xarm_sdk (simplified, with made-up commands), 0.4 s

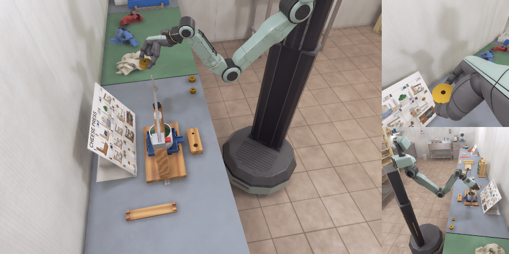R 571 -494 1223, 60 -17 -78, -28 -96 0, 29, tips 19 22 148, 19 88 150, 8 54 76, -14 51 68. Base. Camera 1307 311 1969, -53 -39 -75, -58 82 -3
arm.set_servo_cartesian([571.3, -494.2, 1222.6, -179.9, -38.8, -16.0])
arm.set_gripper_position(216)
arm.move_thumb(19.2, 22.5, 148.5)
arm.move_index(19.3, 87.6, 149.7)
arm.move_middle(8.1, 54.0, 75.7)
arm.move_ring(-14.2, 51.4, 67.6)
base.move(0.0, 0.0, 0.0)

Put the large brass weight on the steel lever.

arm.set_servo_cartesian([607.3, -428.1, 1241.1, -180.0, -38.6, -15.6])
arm.set_gripper_position(104)
arm.move_thumb(22.3, 50.0, 141.7)
arm.move_index(23.4, 60.7, 142.8)
arm.move_middle(8.1, 53.2, 76.2)
arm.move_ring(-14.3, 51.4, 67.5)
base.move(0.1, 0.0, 0.0)
